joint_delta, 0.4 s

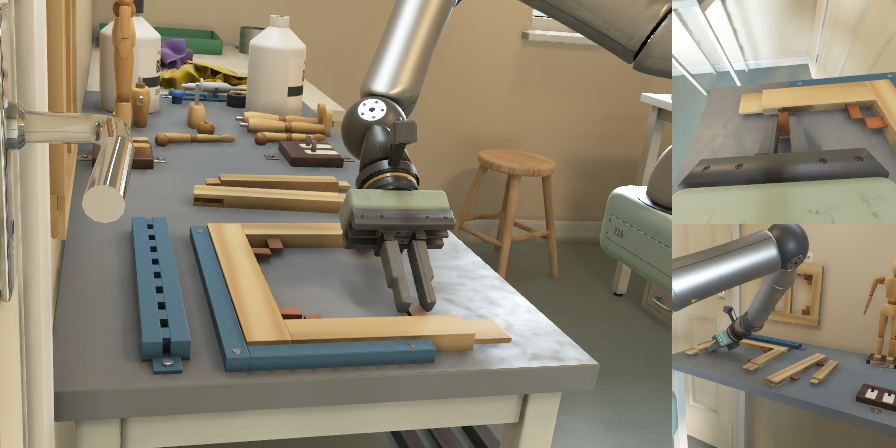R joints 45 64 56 114 13 28 70, 502 166 801, 0 82 -58, 100 0 0, 15. Torso joints 456. Camera 799 856 1121, -27 -91 -32, -96 26 9

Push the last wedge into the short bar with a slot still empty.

R484501502502506485504485
